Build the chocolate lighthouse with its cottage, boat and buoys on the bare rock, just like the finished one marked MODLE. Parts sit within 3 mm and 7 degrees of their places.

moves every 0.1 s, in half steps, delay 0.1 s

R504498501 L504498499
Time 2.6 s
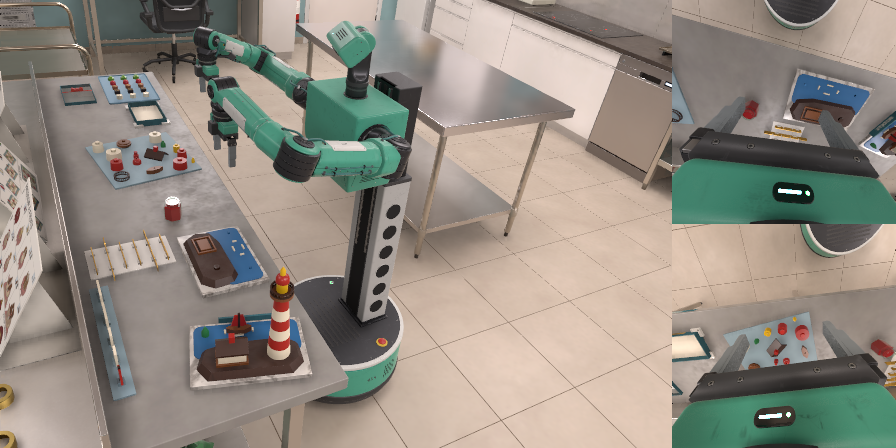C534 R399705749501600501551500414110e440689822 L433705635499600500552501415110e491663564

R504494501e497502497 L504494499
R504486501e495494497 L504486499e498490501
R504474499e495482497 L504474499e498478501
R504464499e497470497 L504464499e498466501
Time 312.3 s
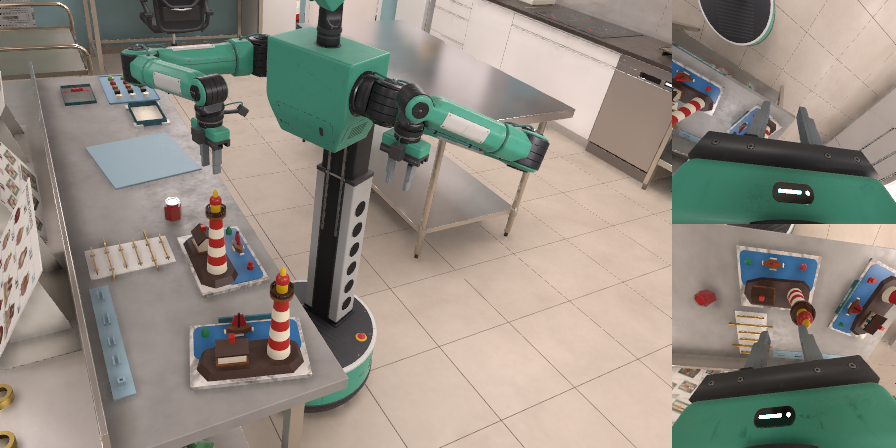C534 R431683580500600500569500428042e372643647 L555669552499600500579500439040e637648578

R459474592502492499500
R459474592503494501508
R458474590503494501500e463474584
R457472592500492500500e467460596
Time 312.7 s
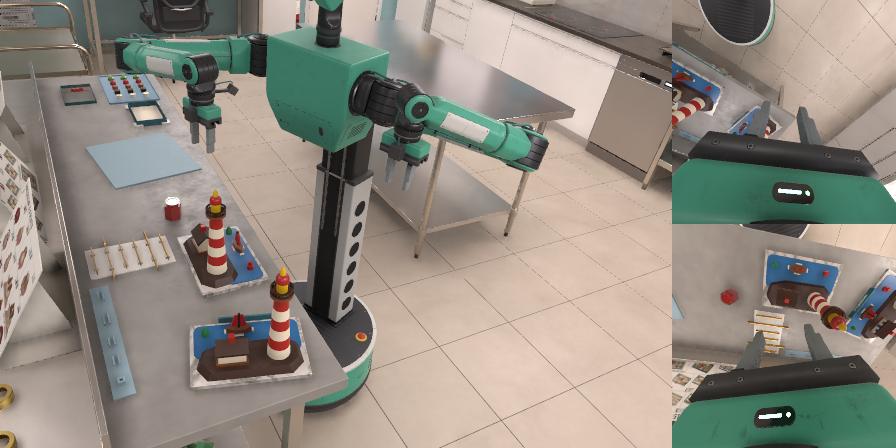C534 R422678600499600500573500431058e362641664 L555669552500600500579500439040e637648578

R458472594500492500500e470474599
R457474592502494499500e477486594
R459476585502494499500e482494590
R463476578502494499500
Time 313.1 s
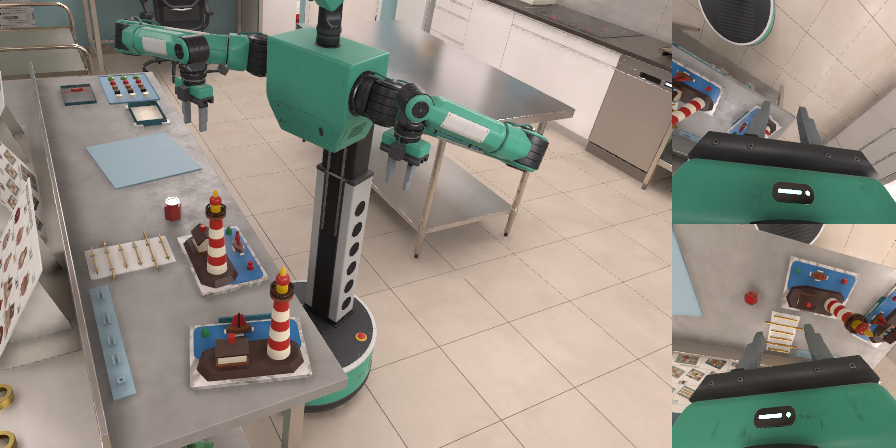C534 R413672619500600500576500435058e355635685 L555668552499600500579500439040e637649578

R471480565503494501500
R480486547
R490492527
R497498509500500500500
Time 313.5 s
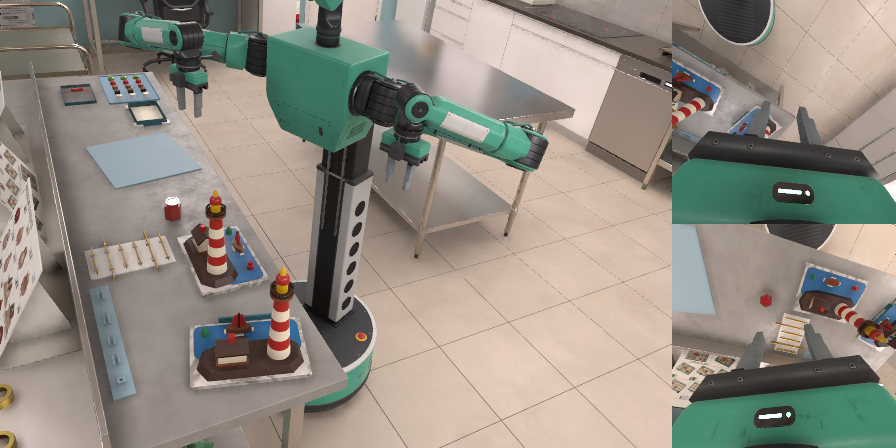C534 R408668631499600500579501438058e353635701 L555668552500600500579500439040e637649578

hold
hold
hold
R499498504
hold
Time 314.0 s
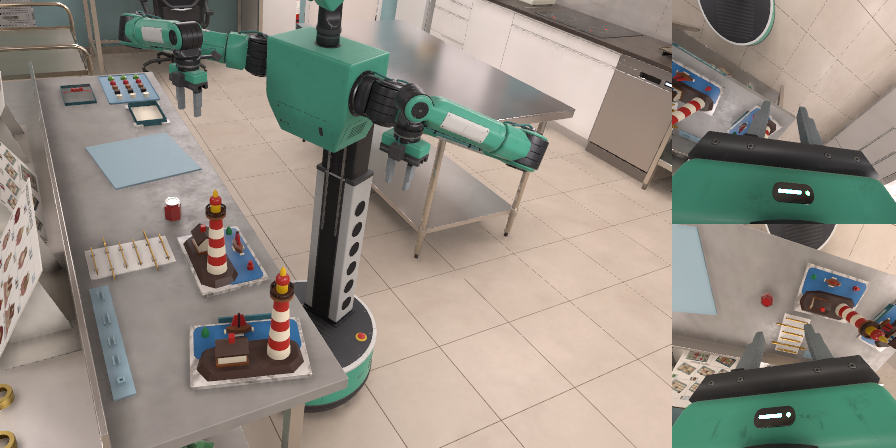C534 R407669631499600500579501438058e353635702 L555669552500600500579500439040e637648578

hold
hold
hold
hold
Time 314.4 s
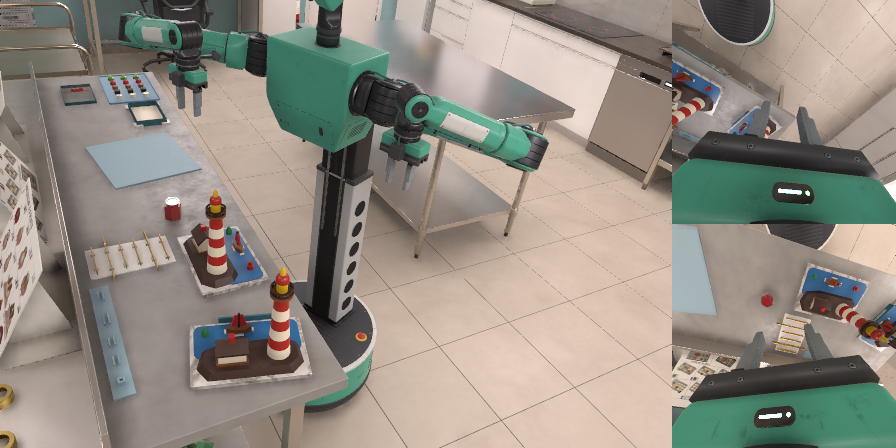C534 R407668631499600500579501438058e353635702 L555669552500600500579500439040e637649578

hold
hold
hold
hold
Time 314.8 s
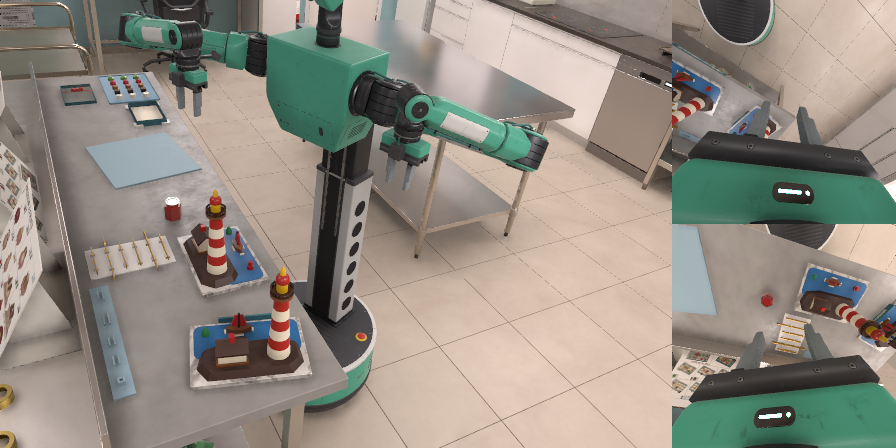C534 R407668631499600500579501438058e353635702 L555669552500600500579500439040e637649578

done
